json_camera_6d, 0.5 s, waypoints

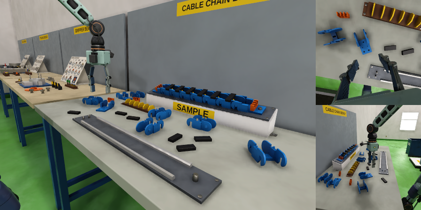R -290 -82 894, -3 97 26, 96 10 -27, 76. Base. Camera 282, 2 -96 -26
{"arm": {"position": [-0.290, -0.082, 0.894], "rotation": [0.285, -0.241, 0.928, 0.958, 0.099, -0.268], "gripper": 0.076}, "base": [0.000, 0.000, 0.000]}

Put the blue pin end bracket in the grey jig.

{"arm": {"position": [-0.286, -0.053, 0.965], "rotation": [0.223, -0.259, 0.940, 0.975, 0.076, -0.210], "gripper": 0.076}, "base": [0.000, 0.000, 0.000]}
